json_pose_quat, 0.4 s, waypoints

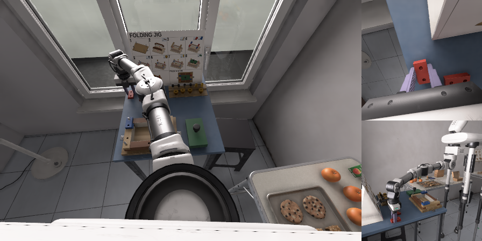R 870 323 16, 0 0 -100, 15 -99 0, 30. Base. Head 1 55. Camera 242 2 620, 58 1 -82, 2 -100 0
{"arm": {"position": [0.870, 0.323, 0.016], "rotation": [0.001, -0.997, -0.074, 0.001], "gripper": 0.030}, "base": [0.000, 0.000, 0.000], "head": [0.022, 0.958]}

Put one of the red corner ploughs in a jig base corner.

{"arm": {"position": [0.870, 0.322, 0.037], "gripper": 0.015}}
